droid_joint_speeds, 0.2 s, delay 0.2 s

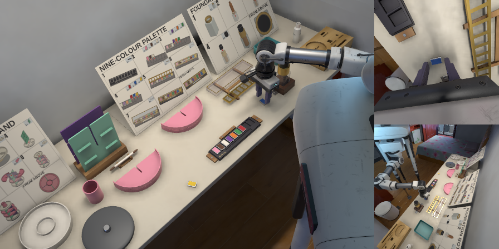R joints 26 89 -90 102 -91 90 -50, 699 216 812, 0 0 -100, 80 59 0, 39. Torso joints 559. Base. Camera -369 347 1909, 65 11 -75, 4 -99 -11

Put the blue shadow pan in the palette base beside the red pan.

[0.01, -0.02, -0.03, 0.01, -0.02, -0.02, 0.00, 0.65, 0.000, 0.000, 0.000, 0.00]
